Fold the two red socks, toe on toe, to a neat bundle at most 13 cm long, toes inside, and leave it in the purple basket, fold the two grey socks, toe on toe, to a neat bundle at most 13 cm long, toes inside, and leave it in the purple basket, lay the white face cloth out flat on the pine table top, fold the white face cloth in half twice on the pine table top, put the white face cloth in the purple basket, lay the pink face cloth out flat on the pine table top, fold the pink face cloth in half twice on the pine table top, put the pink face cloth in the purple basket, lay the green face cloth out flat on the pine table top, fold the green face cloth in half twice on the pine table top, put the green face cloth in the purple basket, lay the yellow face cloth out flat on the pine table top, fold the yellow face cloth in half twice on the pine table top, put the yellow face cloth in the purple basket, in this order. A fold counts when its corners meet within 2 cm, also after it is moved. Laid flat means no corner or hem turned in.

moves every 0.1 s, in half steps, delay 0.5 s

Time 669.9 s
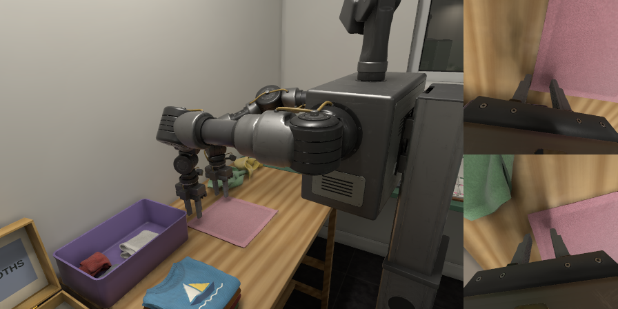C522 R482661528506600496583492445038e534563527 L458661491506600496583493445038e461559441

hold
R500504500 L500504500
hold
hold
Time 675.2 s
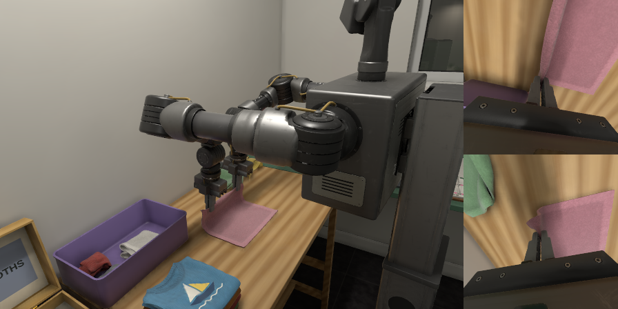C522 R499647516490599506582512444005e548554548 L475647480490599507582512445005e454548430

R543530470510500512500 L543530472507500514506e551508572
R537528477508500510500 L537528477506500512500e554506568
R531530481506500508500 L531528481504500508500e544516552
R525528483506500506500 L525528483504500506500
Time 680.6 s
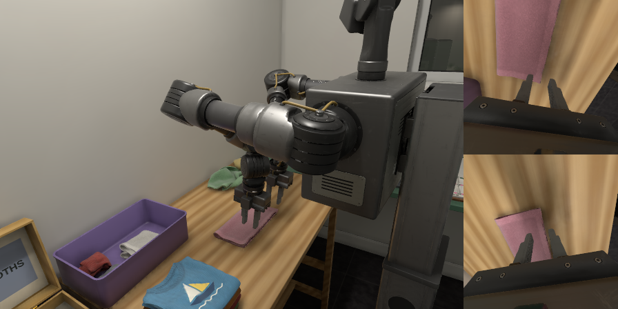C522 R532650494491599506582511444032e543551543 L508649458491599506582510444031e466544446

R508474568496516494500 L513490532498464494500
R507470572496516494500 L515490535498464494500
R507470574496516496500 L515490537498466494500
R505470576496516496500e566468546 L515492541498464494504
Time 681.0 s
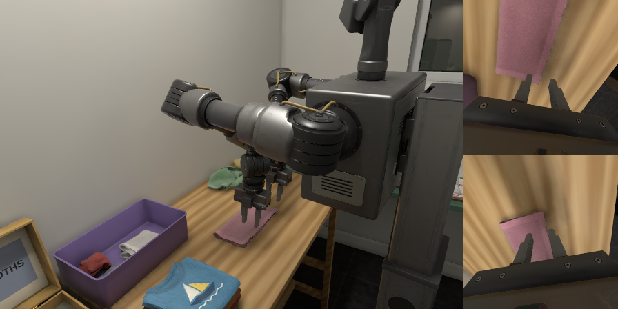C522 R533648498493600505580509440032e546550546 L509649459493600504589508454034e466543447

R503472574496516496500e563470538 L515492541498464494500e512494512
R499472572496516496500e557472532 L515494539498464496505
R494476566498518496500 L515496539500464498500
R488478562500522498503 L515500541500464502500
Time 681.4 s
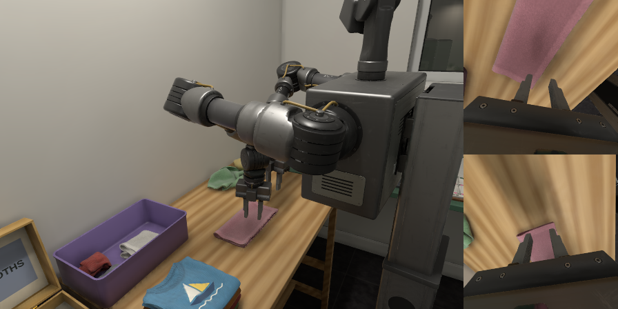C522 R534643512497600503573504432035e557545557 L511647466496600502597504477034e467542448

R484480559500524500500 L514504543498462502500
R480478559500526500500 L516504547498462504500
R478480559500526500500 L516506547498462504500
R476480557500526500500 L516506547498462504503
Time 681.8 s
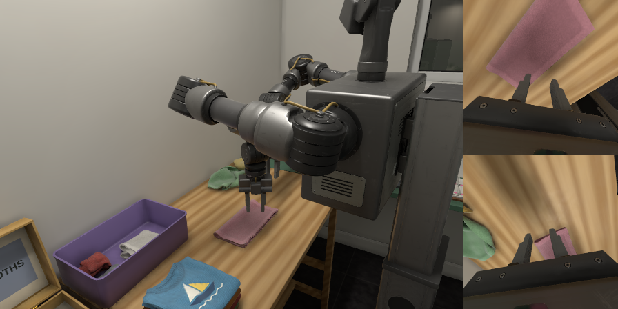C522 R534637526499600500565500424035e570539565 L514646474499600500600501502039e470541450

R476480557500526500500 L516506545498462504500
R474480555502524500500 L516506545498462504500
R474480555502524500500 L514506545498462504500
R474482555500526500503e496488496 L514508543498462504500
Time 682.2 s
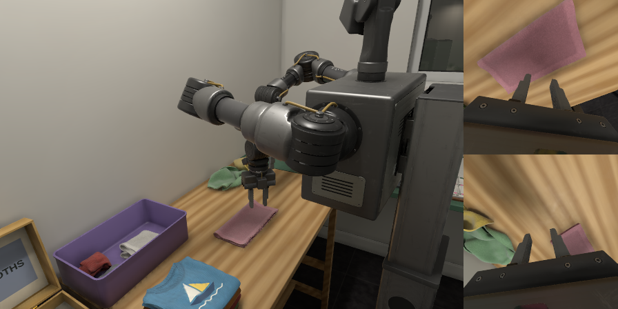C522 R531633538500600500552500414038e576536568 L517646483498600498596503527039e475543455

R474484553500526500500 L515508541498464504500
R472484549502526500500 L515510537498464504500
R472486545502522500500 L511516532500470502500
R470488541500518500500 L509524528502478502500
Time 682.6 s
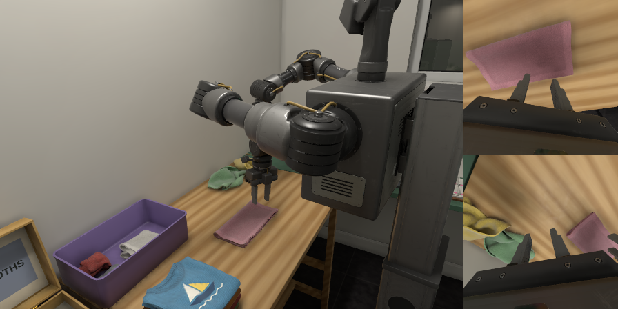C522 R526629550500600500536500407038e578535569 L521648492496600495586506551042e482546461

R469490539500516500500 L505530526502482502500
R469492537500516500500 L507534524502484502500
R473492533502518500500 L507534520502484500500
R479494525502516500500 L505532516502484500500
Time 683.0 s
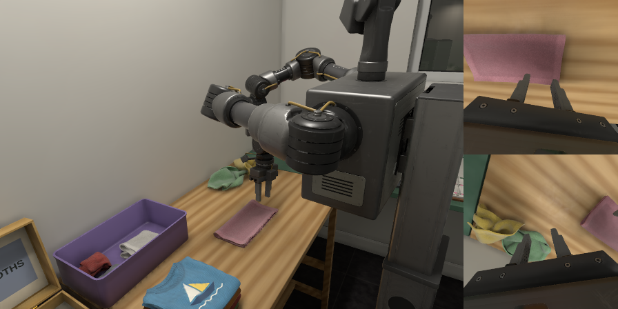C522 R521626560500600500520500402041e577533568 L523649499495600492570509571042e489550466

R486496513502510502500 L502528510
R494498506 L502524502
R498498502 L500522500
R498498502500500500500 L500522500
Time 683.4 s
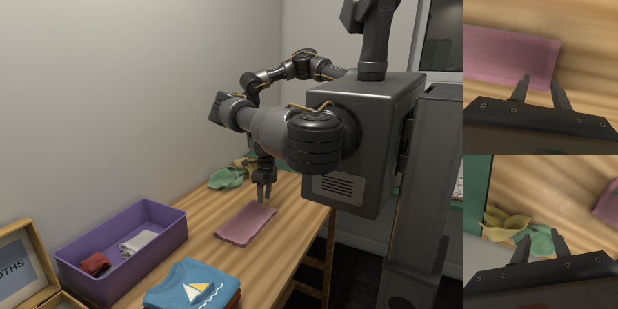C522 R515624568500600499508499400041e573534566 L525655505495600493561509579042e494555469

L500522500
L500520500
L500516500e502522500
L500512500e500522498
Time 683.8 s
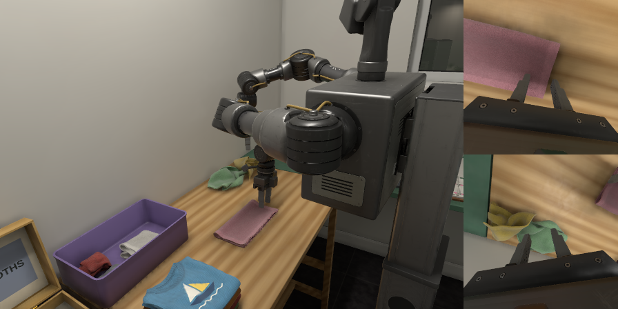C522 R513623570500600500502500400041e571534565 L525661506496600493556508583042e497560469

L500508498
hold
hold
L500504500
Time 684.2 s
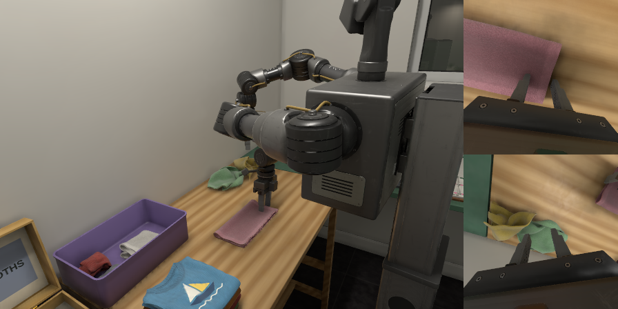C522 R512623571500600500502500400041e570534564 L525665506495600493556508583042e498563470

hold
hold
hold
hold
R498498500 L500504500500500500500
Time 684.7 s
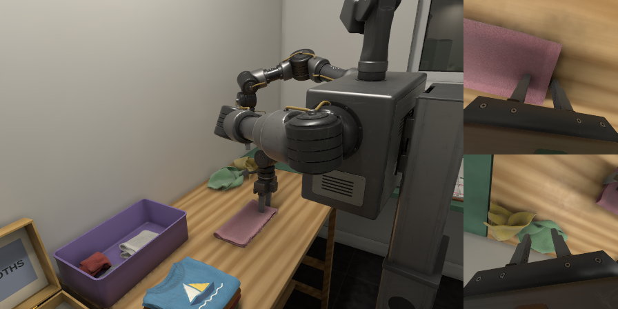C522 R513623571500600500502500400041e570534565 L525666506495600493556509582042e498566469

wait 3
L498504498500500500496
L498504496
L496504494
L496504494502500498496
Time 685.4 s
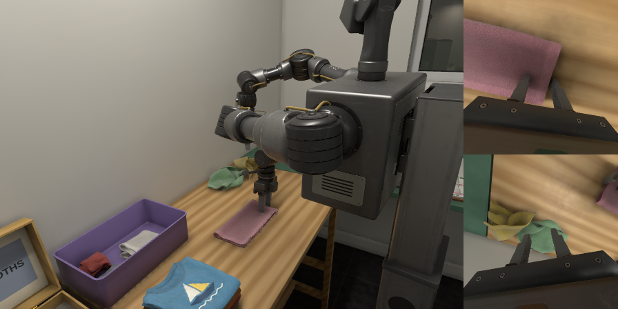C522 R512623570500600500502500400041e570534564 L525666506495600492556509582043e498566469

L496504492
L494504492502500500496
L494504492500500500500
L494504492500500500496
L494504492
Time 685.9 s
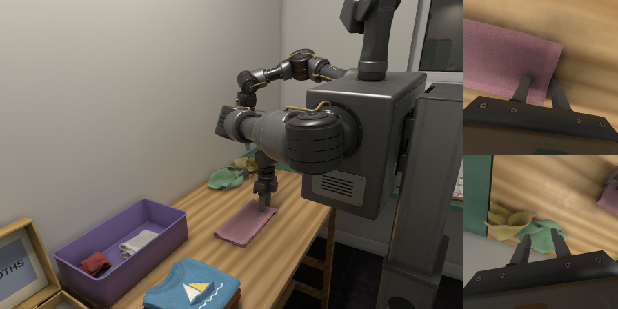C522 R512623570500600500502500400041e570534564 L525666506495600492556509582038e498566469

L494504492500500498496
L494504492
L494504492500500500496
hold
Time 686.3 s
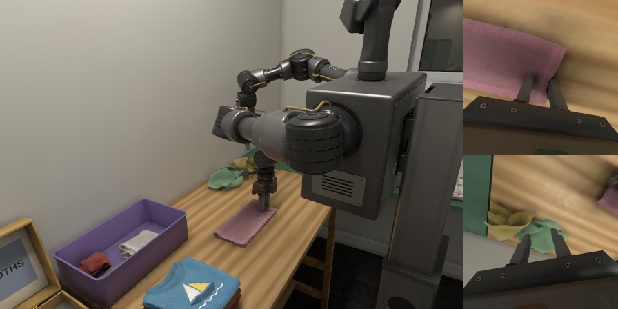C522 R512623570500600500502500400041e570534564 L524666505495600493556509583030e496566468

L496504494500500500496
hold
L498504498500500500496
hold
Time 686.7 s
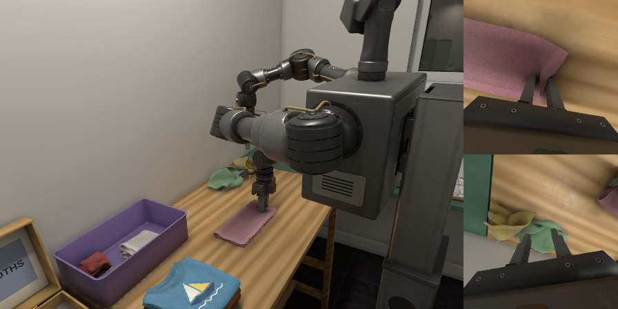C522 R512623570500600500502500400041e570534564 L523666503495600493556509583022e494566468

L500504500500500500497
hold
L500506500500500500497
L500506500500500500506
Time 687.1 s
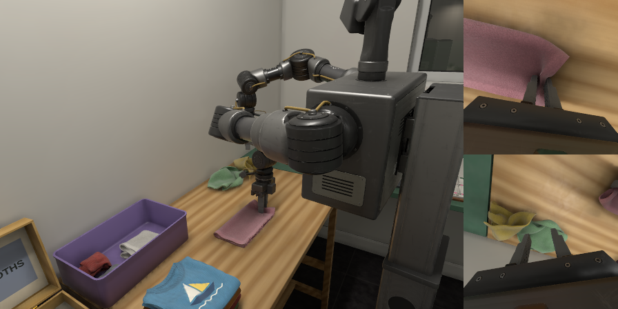C522 R512623570500600500502500400041e570534564 L523666502495600493556509583015e493565467

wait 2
L498496496504500498500
L494486492506500496500
L491476486506500494506
L487470482506500494506
L487464480506500496506
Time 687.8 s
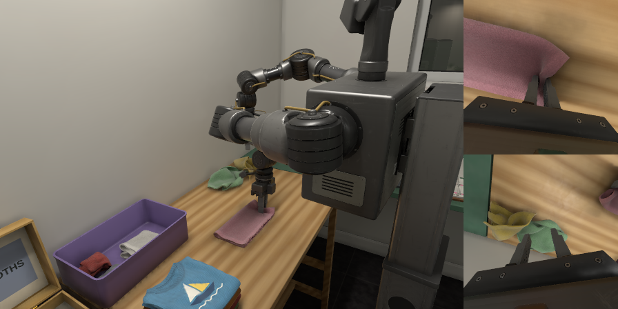C522 R512623570500600500502500400041e570534564 L523666502495600492555509583012e494565467

L487462478506500496500
L483460475508500494506
L481460471512500490500
L477458467514500489500
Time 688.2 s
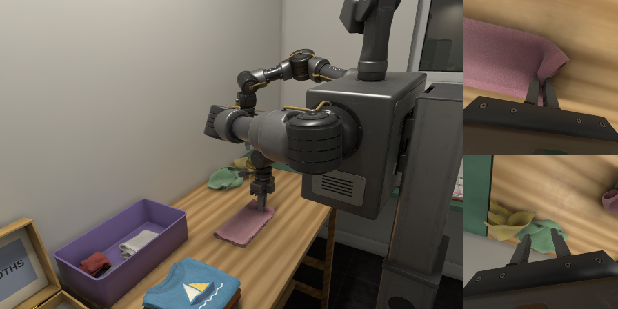C522 R512623571500600500502500400041e570534564 L522663501497600495556506583010e489564465

L477456465514500489500
R500500498 L477458463514500489500
L477462463516500489500
L477472465514500491500
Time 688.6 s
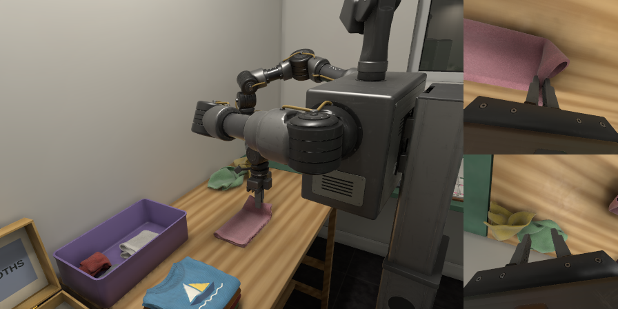C522 R512623571500600500502500400041e570534564 L519656497499600500556500583009e480559460

L477478465512500490500
L477484465512500490500
L475490463512500490500e455500426
L473506461514500491500e453516416
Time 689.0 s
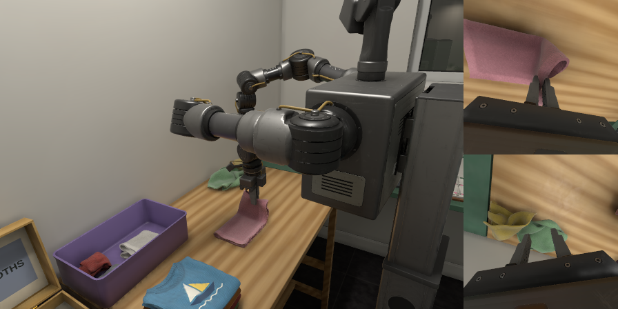C522 R512623570500600500502500400041e570534564 L514648490507599510555488582009e467555448

L472520457514500491500
L472534455514500491500
L471538459514500491500
L475538463512500492500
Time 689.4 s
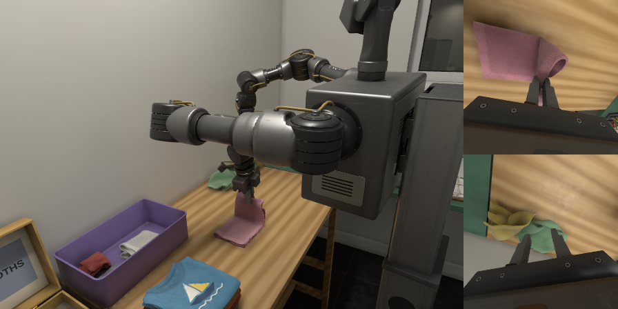C522 R512623570500600500502500400041e570534564 L510643483513597519554477581008e456554434

L479536467510500494500
L483534471508500494500
L483532475506500496500
L485526479504500496500
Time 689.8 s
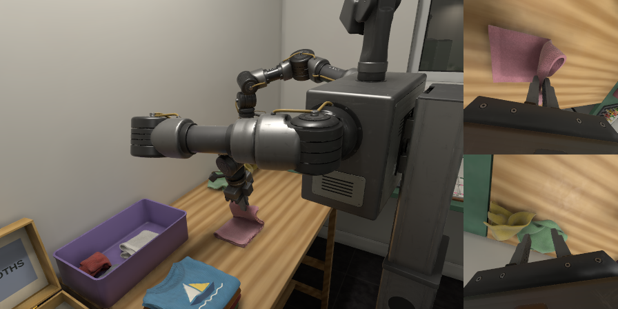C522 R512623570500600500502500400041e570534564 L504646475519594528552466578008e448559417

L489520484
L492518488
L494516490
L496512492
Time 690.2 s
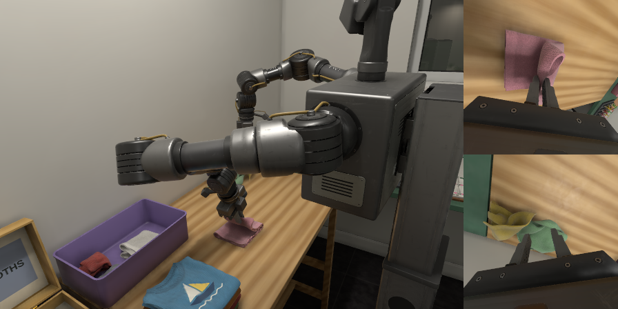C522 R512623570500600500502500400041e570534564 L500653469523591535551458575008e444568402

L496510494
L496506496
hold
hold
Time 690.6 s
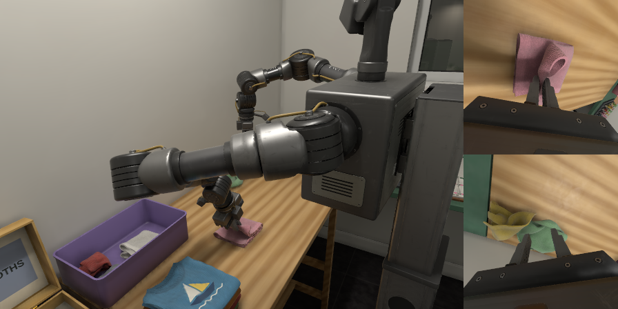C522 R512623570500600500502500400041e570534564 L497657465525590536550456574008e444572395

hold
L502500500504500498500
L500502500510500494500
L500506498514500491500
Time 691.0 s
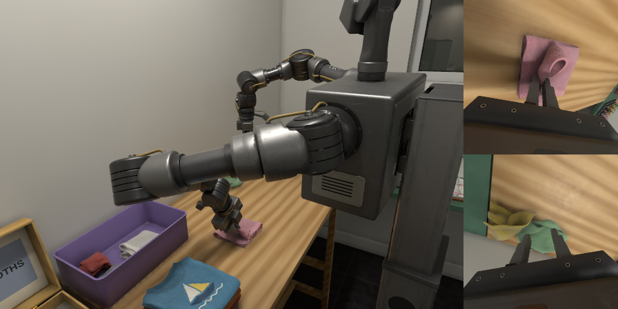C522 R512623570500600500502500400041e570534564 L497660464525590536550456575008e444573393

L498506498512500490510
L498502496508500494504
L498498498504500498516
L498498498
L498498496500500500513
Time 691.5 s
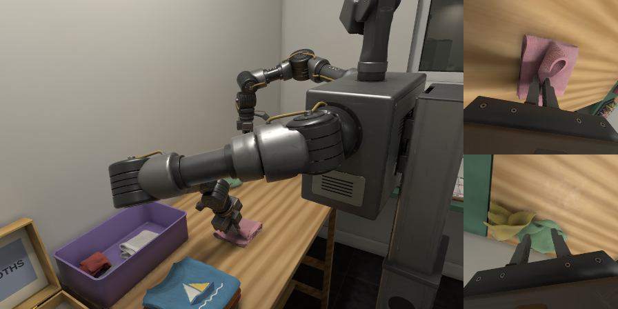C522 R512623571500600500502500400041e570534564 L497660464526588539549453573008e444575390

L494498490498500502500
L491496486
L489496484496500502500
L489496482496500502500
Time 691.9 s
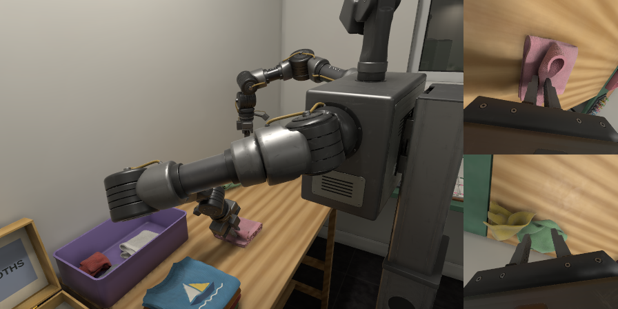C522 R512623570500600500502500400041e570534564 L496661463530585544547447570013e445577384

L489496482496500504500
L489494482494500504504e494480494
L489490482492500506500e494472508
L489486482488500508506e493470518
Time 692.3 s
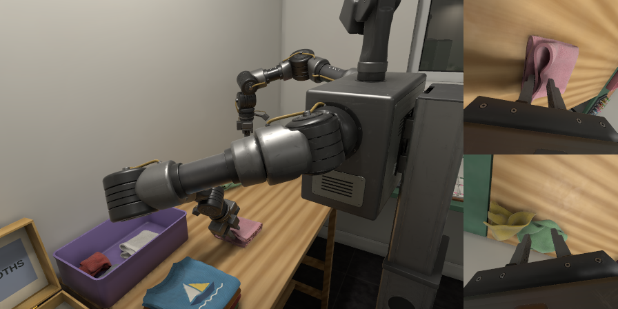C522 R512623570500600500502500400041e570534564 L495660462529585543548448571026e444576383

L489484484486500509500
L491478486484500511504
L496466494482500511500
L502454500480500513504
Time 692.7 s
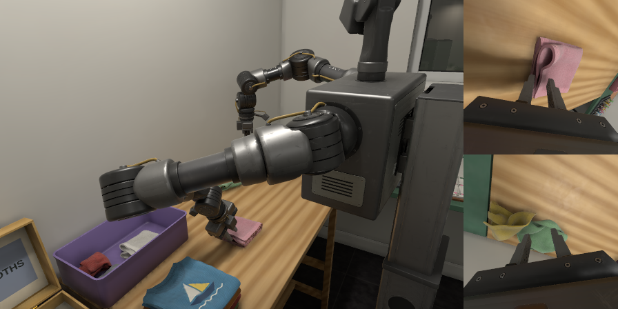C522 R512623570500600500502500400041e570534564 L493659458527587541549451572026e444574381

L504450506480500513500
L504454508479500515500
L502472504486500509500
hold
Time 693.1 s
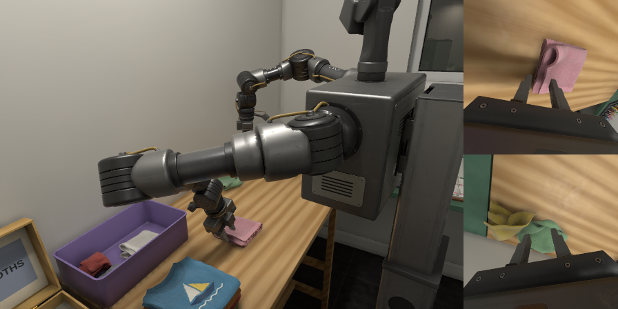C522 R512623570500600500502500400041e570534564 L491656455522592533551460576036e443568385

hold
L500500498
hold
L504504496496500502500
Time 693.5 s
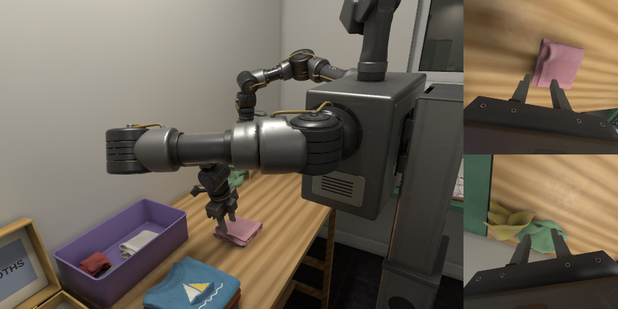C522 R512623570500600500502500400041e570534564 L491647455513597520554476581040e443557400

L508516488490500508500
L513528480486500511503
L517536475484500511500
L517538473484500511500
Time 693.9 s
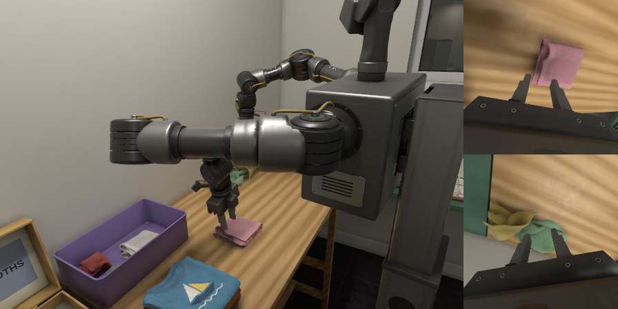C522 R512623570500600500502500400041e570534564 L491646455512598518554479581040e443555403

L517540475484500511500
L515536479486500509500
L512532486
L508526492
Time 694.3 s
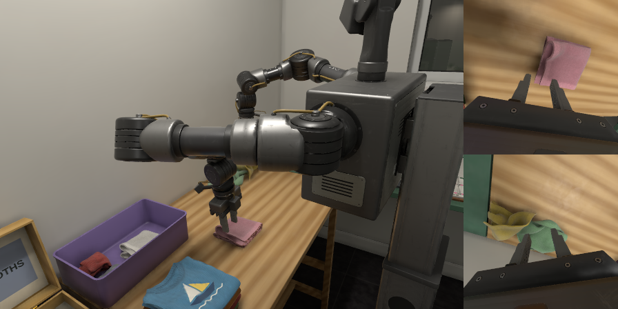C522 R512623570500600500502500400041e570534564 L492648453508599512555486582040e445555409

L506526494
L504522496
L502520498
L502516500
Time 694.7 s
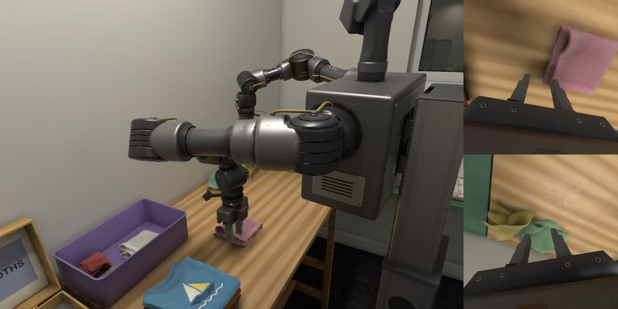C522 R512623570500600500502500400041e570534564 L496656448501600501556499583043e449560419

L500514500
L500510500
hold
L500496500
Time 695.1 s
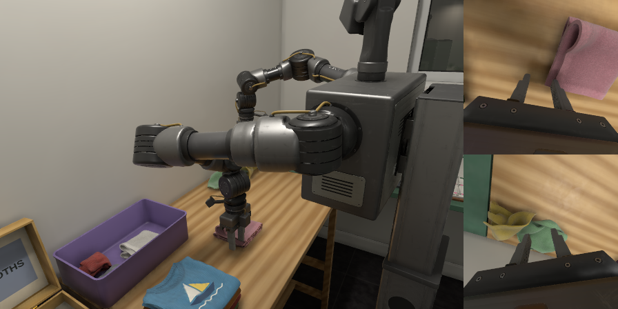C522 R512623570500600500502500400041e570534564 L497661447500600500555500583043e450565420

L500486502
L498476504e500472506
L496470506
L494470512502500498503
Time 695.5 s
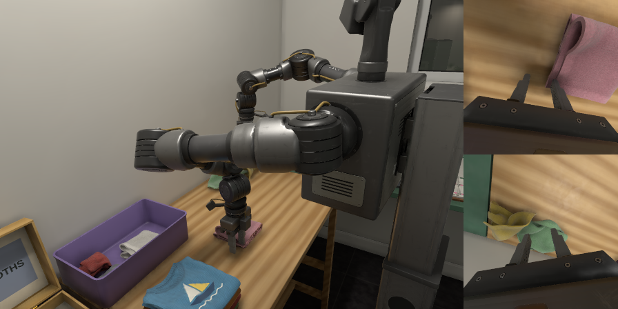C522 R512623570500600500502500400041e570534564 L497664447500600500556500583043e450567420

L493480522506500494500
L489484532510500492500
L487488538512500492500
L487490538512500492500
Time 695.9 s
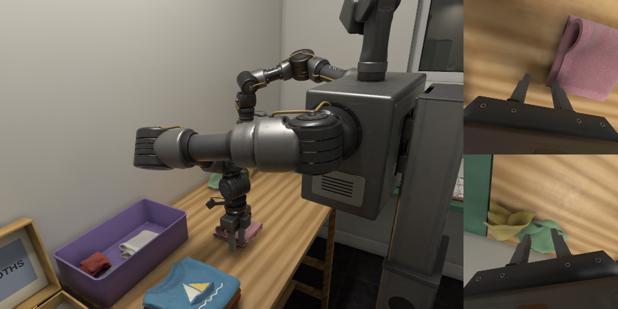C522 R512623570500600500502500400041e570534564 L497662447500600500556500583043e450565420

L489492534514500491500
L493494524510500492500
L496498512506500496500
hold
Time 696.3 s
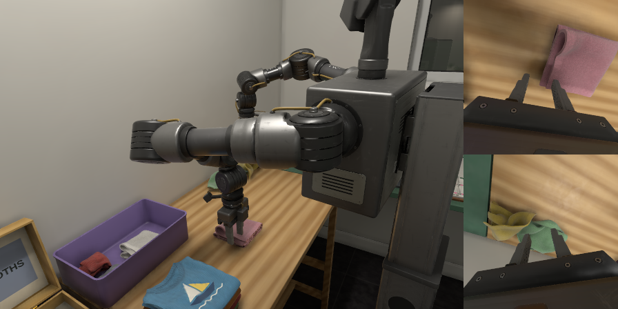C522 R512623570500600500502500400041e570534564 L495657451503600504555495583046e448561418

L500500500
hold
L500502500500500500503
L500510500
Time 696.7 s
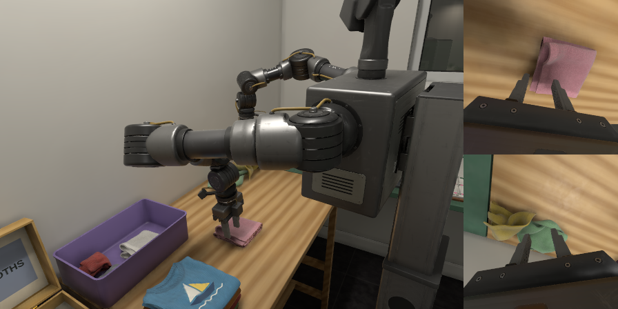C522 R512623570500600500502500400041e570534564 L493655458508599512555485582046e446561412

L500522502502500500505
L500530504
L500532504502500498500
L500526502502500498500
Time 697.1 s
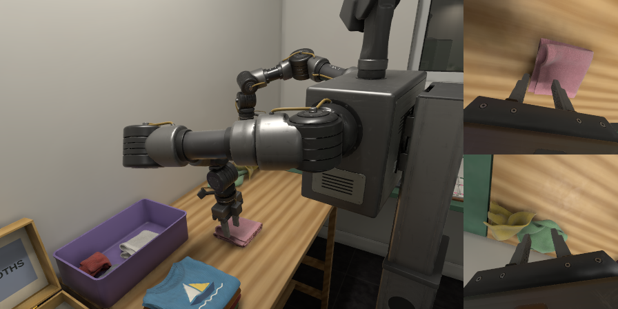C522 R512623570500600500502500400041e570534564 L493655458509599513555484582046e446561412

L500520500
L500516500
L500514500
L500512500
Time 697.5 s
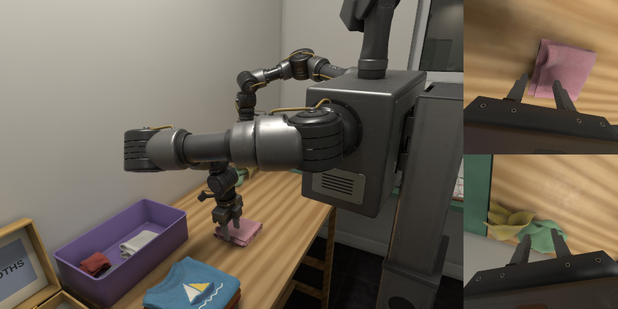C522 R512623570500600500502500400041e570534564 L493659459509599514555484582051e447564411

L500510500
hold
hold
hold
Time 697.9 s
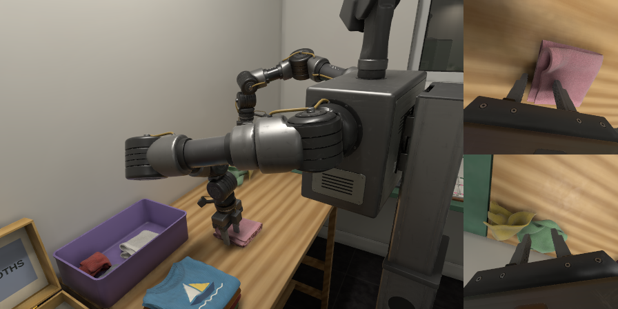C522 R512623570500600500502500400041e570534564 L493663459510598514555483582051e447568410

L500502502502500500496
L502502502504500498500
L504502504504500496496
L504502504504500496496
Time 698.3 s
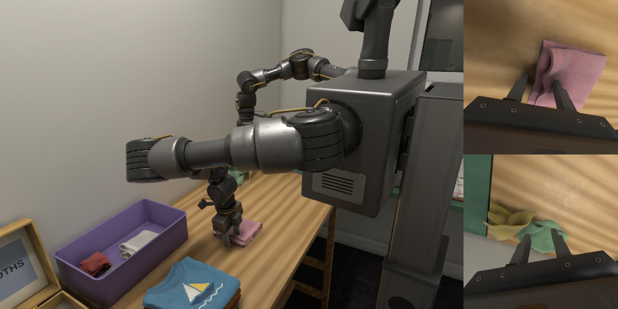C522 R512623570500600500502500400041e570534564 L493665459510598515555482582051e447570410

L504502506504500496500
L504502504504500496496
L506502506504500496500
L504502506504500498496
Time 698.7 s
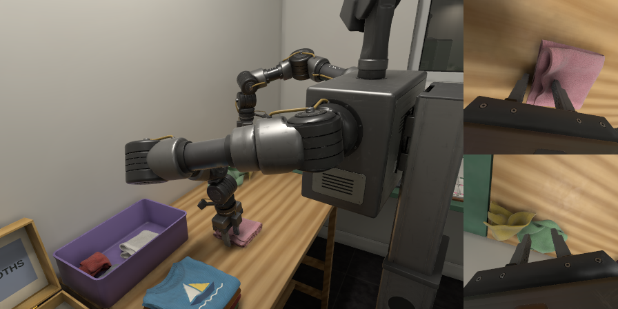C522 R512623570500600500502500400041e570534564 L493665460511598517555480581047e447570409

L504502506504500498500
L504502504502500500496
L506500506
L506500506500500500496
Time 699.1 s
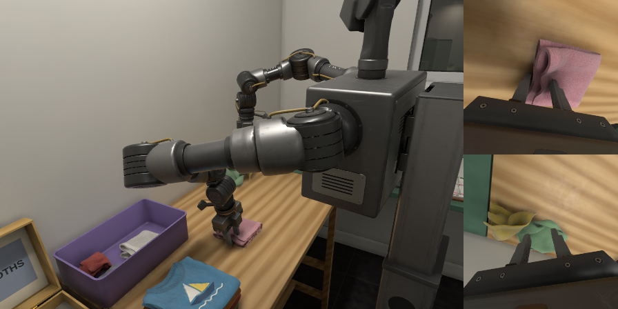C522 R512623570500600500502500400041e570534564 L494665461513597520554476581039e446571407

L506500506
L504500504498500500496
L504500504e501492514
L502500502500500500496
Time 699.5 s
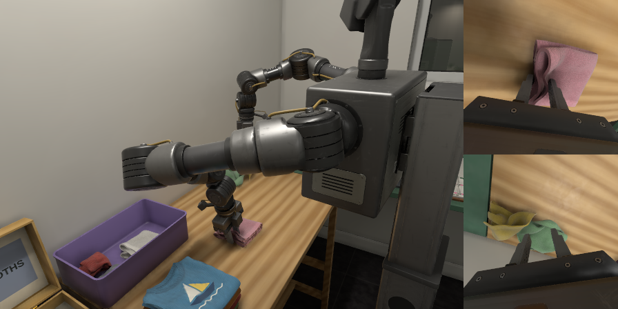C522 R512623570500600500502500400041e570534564 L494665462514597522554474580031e446572405

hold
L500502500500500500496
hold
L500502498498500500496
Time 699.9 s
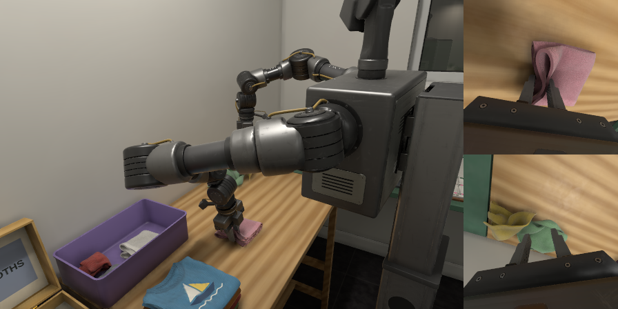C522 R512623570500600500502500400041e570534564 L495665463514597522554474580024e447572407

hold
L500502498500500500496
hold
L500502498498500500496
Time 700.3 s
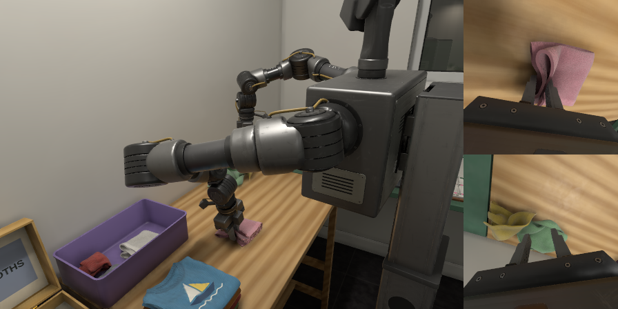C522 R512623570500600500502500400041e570534564 L495664463514596522554474580018e447571407

hold
L500502498498500502505
hold
hold
